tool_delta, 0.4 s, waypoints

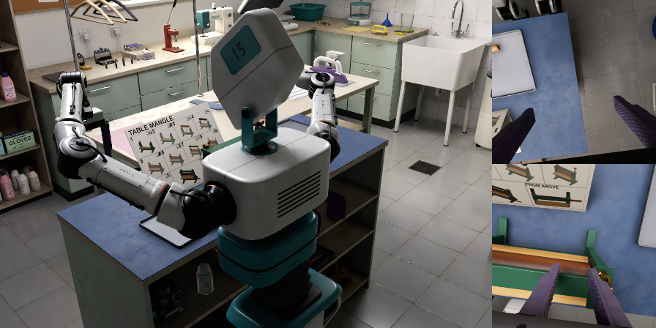R 4 692 1758, 0 100 -1, 71 0 71, 46. L -487 633 1300, 0 100 0, -70 0 -71, 128. Base. Camera 922, -1 44 90, 100 2 0

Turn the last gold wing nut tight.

R522525500500501500500 L499500500500500500500 B500500500
